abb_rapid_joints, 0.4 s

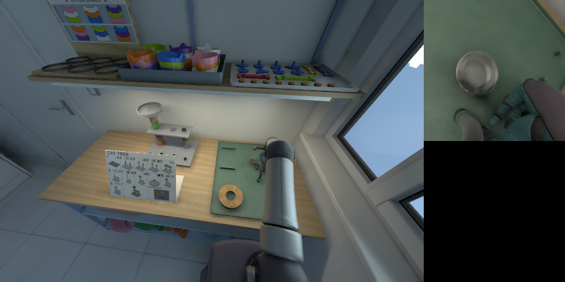R joints 8 77 -11 49 13 46 -22, 676 -133 29, -47 -8 -88, 88 3 -47, 5, tips 15 32 125, 16 61 125, 6 44 74, -10 40 66, -21 39 60. Torso joints 772. Base. Camera 26 162 862, 72 8 -69, 11 -99 0
MoveAbsJ [8.0,76.8,-10.6,49.0,13.2,45.6,-22.0], vmax, fine, tool0;
g_MoveTo 5.1;
Set_thumb [14.6,32.1,124.6];
Set_index [15.5,60.6,125.0];
Set_middle [6.2,43.8,74.3];
Set_ring [-9.9,40.4,65.9];
Set_little [-21.3,39.2,59.6];
Set_torso [771.8];
Set_base [0.0,0.0,0.0];

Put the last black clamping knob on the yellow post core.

MoveAbsJ [8.4,77.7,-10.3,47.5,13.3,46.0,-22.1], vmax, fine, tool0;
g_MoveTo 4.9;
Set_thumb [15.1,32.3,123.7];
Set_index [15.1,61.3,125.1];
Set_middle [6.1,43.7,74.3];
Set_little [-21.0,39.2,59.7];
Set_base [0.0,0.1,0.0];
